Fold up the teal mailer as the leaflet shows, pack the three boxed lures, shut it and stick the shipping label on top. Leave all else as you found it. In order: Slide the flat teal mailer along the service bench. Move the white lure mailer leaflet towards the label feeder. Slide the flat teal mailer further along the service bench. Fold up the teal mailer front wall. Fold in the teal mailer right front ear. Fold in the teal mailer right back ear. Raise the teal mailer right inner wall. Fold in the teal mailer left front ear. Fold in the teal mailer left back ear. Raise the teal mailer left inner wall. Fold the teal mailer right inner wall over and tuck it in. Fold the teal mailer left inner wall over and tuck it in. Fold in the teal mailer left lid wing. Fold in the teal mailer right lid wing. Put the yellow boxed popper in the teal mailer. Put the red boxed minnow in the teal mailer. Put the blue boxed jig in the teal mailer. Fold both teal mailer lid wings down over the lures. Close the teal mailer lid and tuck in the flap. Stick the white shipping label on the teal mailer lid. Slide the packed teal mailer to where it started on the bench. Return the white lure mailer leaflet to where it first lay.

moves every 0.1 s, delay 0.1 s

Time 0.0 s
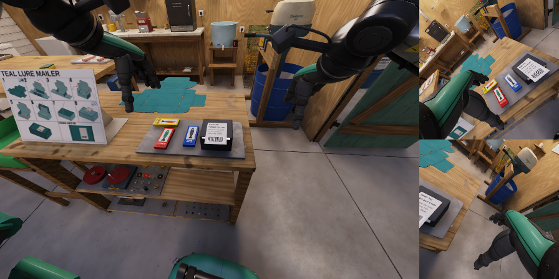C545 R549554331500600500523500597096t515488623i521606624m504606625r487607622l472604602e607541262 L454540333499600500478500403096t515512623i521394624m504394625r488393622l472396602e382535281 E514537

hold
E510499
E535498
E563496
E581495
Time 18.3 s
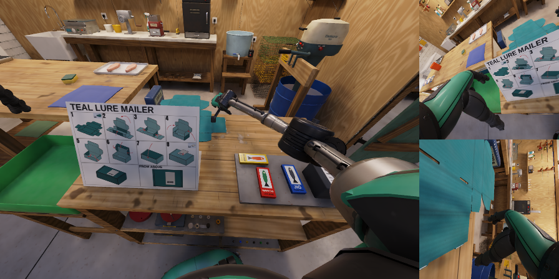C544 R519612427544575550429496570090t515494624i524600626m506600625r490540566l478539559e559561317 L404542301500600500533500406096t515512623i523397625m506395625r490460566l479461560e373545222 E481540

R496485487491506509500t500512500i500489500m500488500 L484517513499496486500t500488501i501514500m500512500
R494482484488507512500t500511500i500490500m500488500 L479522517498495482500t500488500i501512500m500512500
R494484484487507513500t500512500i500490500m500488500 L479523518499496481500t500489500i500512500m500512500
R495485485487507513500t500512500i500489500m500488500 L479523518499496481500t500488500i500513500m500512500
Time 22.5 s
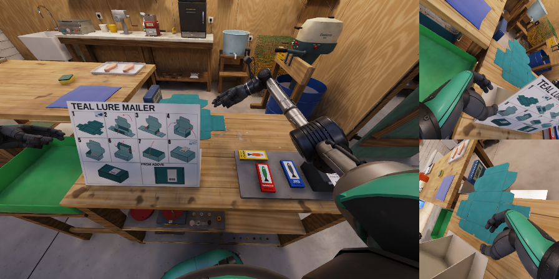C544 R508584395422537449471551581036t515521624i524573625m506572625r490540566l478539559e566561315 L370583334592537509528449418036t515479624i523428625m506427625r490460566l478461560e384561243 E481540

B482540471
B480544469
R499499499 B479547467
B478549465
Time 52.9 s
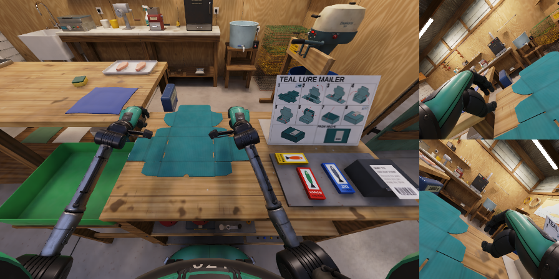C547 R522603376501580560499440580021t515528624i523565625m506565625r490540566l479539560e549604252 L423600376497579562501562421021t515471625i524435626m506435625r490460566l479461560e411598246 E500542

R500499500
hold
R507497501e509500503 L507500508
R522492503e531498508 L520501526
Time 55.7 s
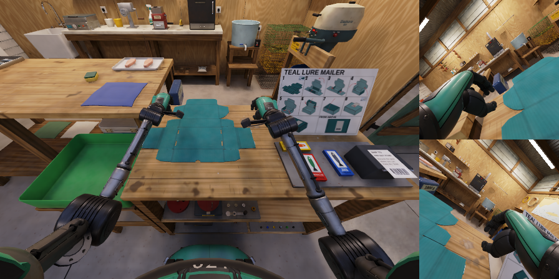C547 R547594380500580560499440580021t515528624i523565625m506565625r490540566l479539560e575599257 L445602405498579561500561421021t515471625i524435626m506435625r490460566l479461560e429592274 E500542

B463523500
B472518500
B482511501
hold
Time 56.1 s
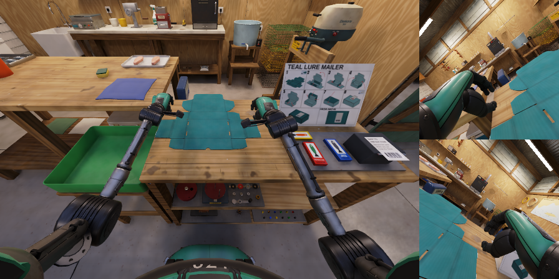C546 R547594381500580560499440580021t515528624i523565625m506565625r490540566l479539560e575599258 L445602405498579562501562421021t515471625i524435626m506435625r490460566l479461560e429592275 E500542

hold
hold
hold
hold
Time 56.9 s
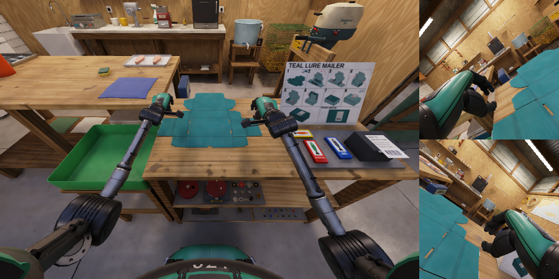C547 R547594380500580560499440580021t515528624i523565625m506565625r490540566l479539560e575599257 L445602405498579561500561421021t515471625i524435626m506435625r490460566l479461560e429592274 E500542

E500508
E500515
E500514
hold
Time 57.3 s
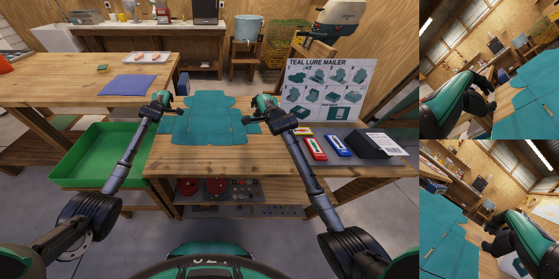C548 R547594381500580560499440580021t515528624i523565625m506565625r490540566l479539560e575599257 L445602405498579561500561421021t515471625i524435626m506435625r490460566l479461560e429591274 E500544

hold
hold
hold
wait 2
R501513517 L501521503e499499501
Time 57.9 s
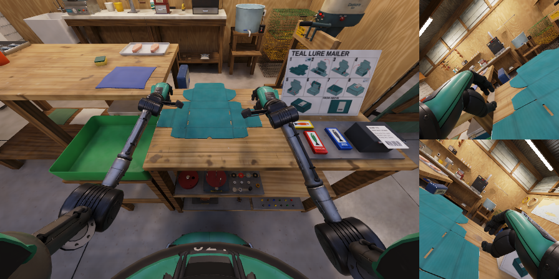C550 R547593381500580560499440580021t515528624i523565625m506565625r490540566l479539560e575598258 L445601406497579561500561421021t515471625i524435626m506435625r490460566l479461560e429591275 E500546

R501526535 L502539506e504499503
R501533544 L502533505
R501533543 L502512502
R501533542
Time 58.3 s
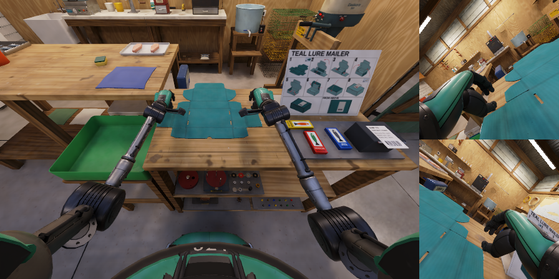C550 R548604395500580559499441580021t515528624i523565625m506565625r490540566l479539560e570595268 L445612407498579561500561421021t515471625i524435626m506435625r490460566l479461560e430590275 E500546

R501531539 L500499499
R500524525 L500504500
R500517510501500499500 L500510502
R500513502 L500512501
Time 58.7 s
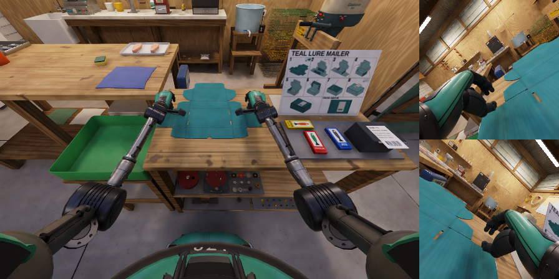C550 R548616408500580560499440580021t515528624i523565625m506565625r490540566l479539560e564590277 L445614407497579561500561421021t515471625i524435626m506435625r490460566l479461560e431590276 E500546

R500510500 L500510500
R500509500 L500509499
R500507500 L500508500
R500507500t500499501
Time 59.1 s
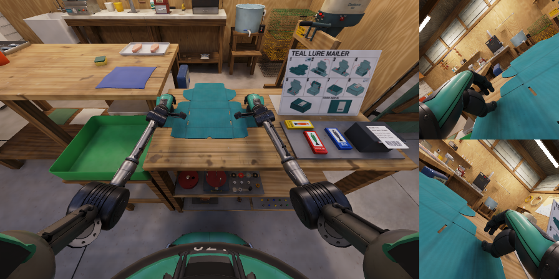C550 R548619408501580560499440580020t515530624i523565625m506565625r490540566l479539560e562591277 L445617408498579561500561421020t515470624i524435626m506435625r490460566l479461560e432591276 E500546

Lt500504500
R500505501t500496501 Lt500505501
Rt500494501 L500504501t500506501
R500503502t500493502 L500503501t500507501
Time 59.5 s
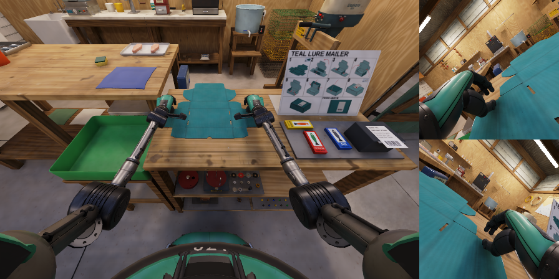C550 R548620408501580561499439580016t515533623i523565625m506565625r490540566l479539560e562591277 L445618408498579562500562421018t515468623i524435626m506435625r490460566l479461560e433591276 E500546

R499499505t500492502 L499498505
R498495510499500500500t500492502 L499494510499500500500t500508502
R497497518t501493501 L499496518
R498501522t501495501 L500500522
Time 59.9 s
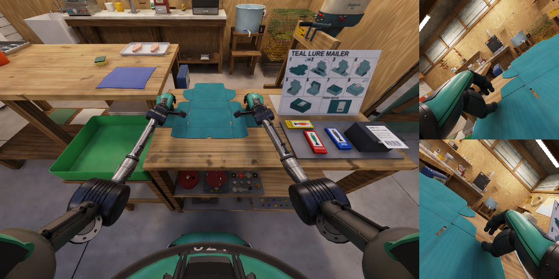C550 R547618411501580560499440580023t515527625i523565625m506565625r490540566l479539560e562589279 L445616410498579561500561421024t515474625i524435626m506435625r490460566l479461560e432589278 E500546

R498506517t500498500 L502505517t500499500
R497508508 L504508508
R496508498t500499500 L505507498t500499500
R497506492t501498501 L504505493t501501500
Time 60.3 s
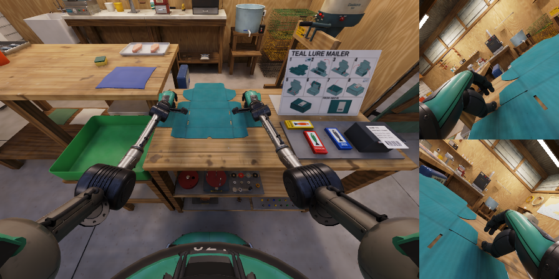C550 R546620417500580560499440580020t514529624i523565625m506565625r490540566l479539560e558583286 L446618416498579561500561421020t514470624i524435626m506435625r490460566l479461560e436584285 E500546

R497505485 L502504485
R499504478t501493502 L501503478t501505501
R500503474 L500502475t500506502
R500502474t501490502 L500501475t500508502
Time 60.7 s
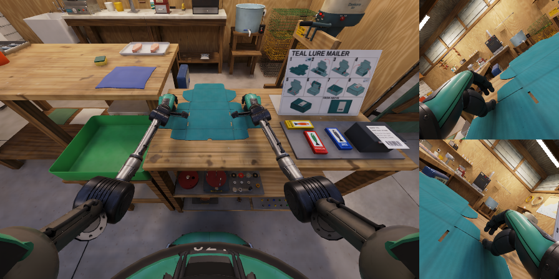C550 R545620410500580560499440580016t515534624i523565625m506565625r490540566l479539560e559589280 L447619409498579561500561421017t515467623i524435626m506435625r490460566l479461560e435589279 E500546

R500503468t500489502 L499502469t500508502
R501503461e516520463 L499503462t500508501e483519463
R501504456t500489501e520517460 L499503457t500508501e482518460
R500504455t499488501e517515459 L499502456t500509501e485515459
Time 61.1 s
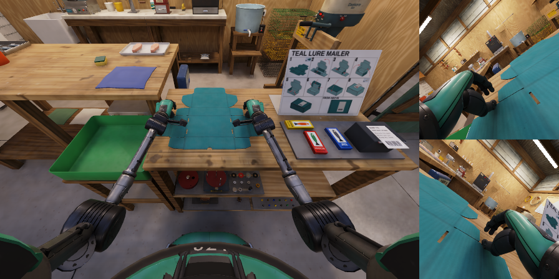C550 R546620396501580560499440580018t516532624i523565625m506565625r490540566l479539560e563597267 L447618396498579561500561421018t516468624i524435626m506435625r490460566l479461560e431596267 E500546

R499504455e511513458 L499502456t499509502e489513459
R500504457t499488502e508511459 L499503458t499509501e491511460
R500504465t499488502e506507466 L499503465e493507466
R500504472499501500500e504505473 L500503473t499509501e495504474
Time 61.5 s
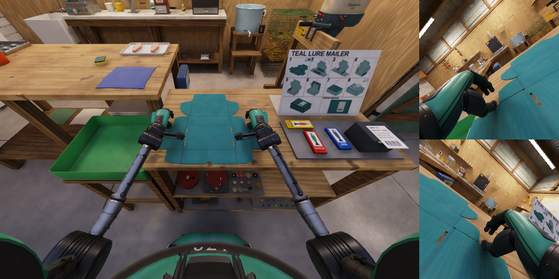C550 R545620377500580561499439580019t516530624i523565625m506565625r490540566l479539560e569603248 L447618377498579561500561421020t516470624i524435626m506435625r490460566l479461560e425602247 E500546

R500504477t498488502 L500503477e496503478
R500504479t498488502 L500503479t499509502e497502479
R501504486t498487502 L499503486e498501486
R500503494 L499502495e499500495
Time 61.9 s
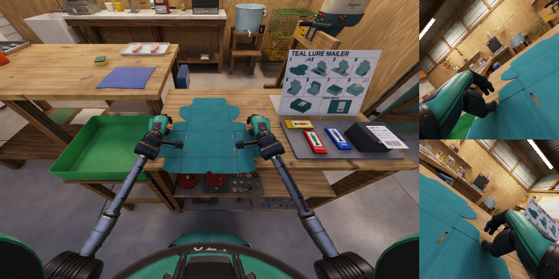C550 R545620369501580561500439580019t515530624i523565625m506565625r490540566l479539560e570604240 L447618370498579561500561421020t515470624i524435626m506435625r490460566l479461560e424603240 E500546

R500500501 L500499502e498500502
R500494504t498487502 L500493504e496499505
R500482500t499488502 L500482500t499508501e493498503
R500473494 L500472495e490497501
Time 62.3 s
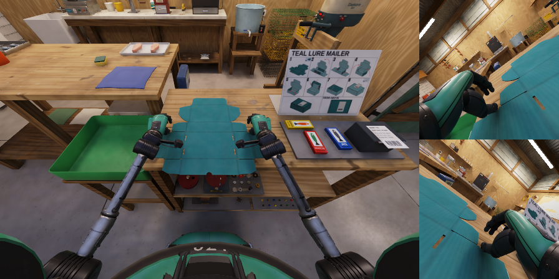C550 R546618370501580560500440580027t514522625i523565625m506565625r490540566l479539560e571603241 L447616370498579561500561421027t515477626i524435626m506435625r490460566l479461560e423603240 E500546

R500478493t501504499 L500477494t500495499e492497500
Rt501510498 Lt501493499e497499500
Rt501510498 Lt501493499
hold
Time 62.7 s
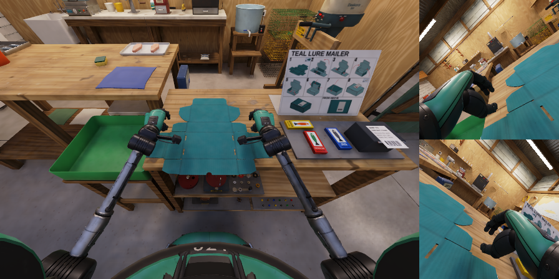C550 R546611368501580560500440580025t515525625i523565625m506565625r490540566l479539560e573603241 L447609368498579561500561421024t515474625i524435626m506435625r490460566l479461560e420602241 E500546

hold
Rt500501500
hold
R499499500
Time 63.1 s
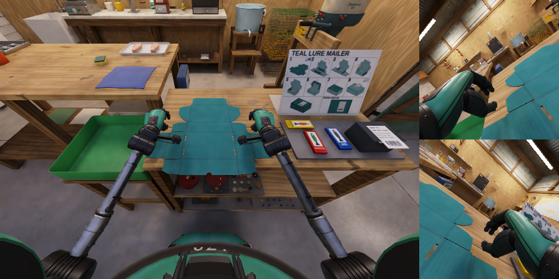C550 R546611368501580560500440580021t515528624i523565625m506565625r490540566l479539560e573603241 L447609368498579561500561421022t515472625i524435626m506435625r490460566l479461560e421602241 E500546

R499499500
hold
hold
R491501481501500500500t500497500i500504500m500504500 L510500501497507502500t500503500i500497500m500497501
R482501463t500491500i500509500m500509500 L519500503494513505500t500508500i500492500m500492501
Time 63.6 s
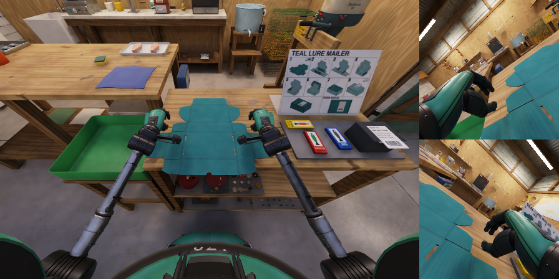C550 R545611368501580560500440580021t515529624i523565625m506565625r490540566l479539560e573603241 L447609368498579561500561421022t515472625i524435626m506435625r490460566l479461560e421602241 E500546

R477502455501500500500t500486500i500514500m500514500 L521500504493516506500t500513500i500487500m500487500
R475502456501500500500t500486500i500514500m500514500e485501457 L521501503492517505500t500516500i500484500m500484500
R475502456501500500500e492497460 L522502503492517505500t500517500i500483500m500483500
R474502456501499500500t500495500e494494461 L523502504492517505500t500518500i500483500m500483500
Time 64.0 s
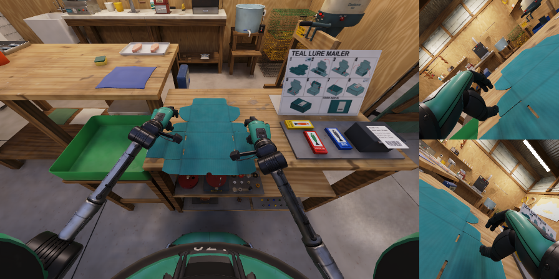C550 R536611349501579561500439579052t515514624i524581625m506581625r490540566l479539560e567604221 L457610370504586551476551417054t515487625i524419626m506418626r490460566l479461560e408594253 E500546

R474502457e497492464 L523501504491517505500
R473501457e500491468 L522501503491517505500
R473500457501500500500e500489468 L523501503492517505500
R473501457e495487466 L523501503492518505500
